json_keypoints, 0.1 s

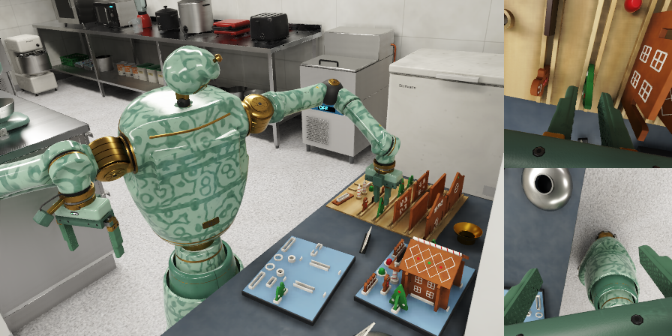R 360 -361 322, 0 0 -100, -76 -65 0, 110. L 365 550 71, -1 0 -100, 97 26 -1, 25. Base. Camera 1183 -416 871, -77 44 -47, 53 84 -9
{"right": {"points": [360.3, -360.4, 442.1, 409.8, -318.3, 322.1, 311.1, -402.9, 322.1]}, "left": {"points": [365.4, 550.0, 190.7, 386.3, 556.1, 70.6, 343.0, 544.5, 70.9]}, "base": [0.0, 0.0, 0.000]}

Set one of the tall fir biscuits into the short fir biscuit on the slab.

{"right": {"points": [360.4, -360.4, 442.0, 409.8, -318.3, 322.0, 311.1, -402.9, 322.1]}, "left": {"points": [365.4, 550.1, 187.3, 386.3, 556.2, 67.2, 343.1, 544.6, 67.4]}, "base": [0.0, 0.1, 0.000]}
